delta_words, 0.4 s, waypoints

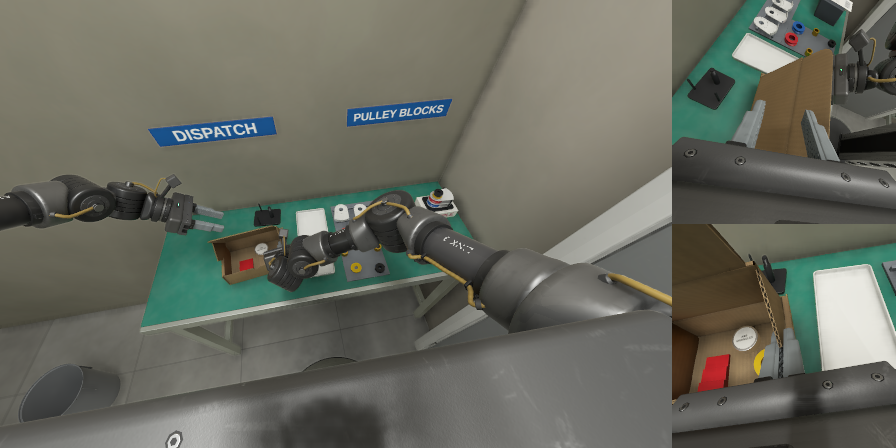R -182 686 412, -26 58 77, 95 -1 32, 2. L -341 548 406, 74 64 19, 34 -11 -94, 46. Base. Head -9 54. Camera 782, 0 81 59, 100 0 0

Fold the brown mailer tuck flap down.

R near 1 tipaway 0 open 2 L right 11 down 59 near 31 cw 1 B500500500
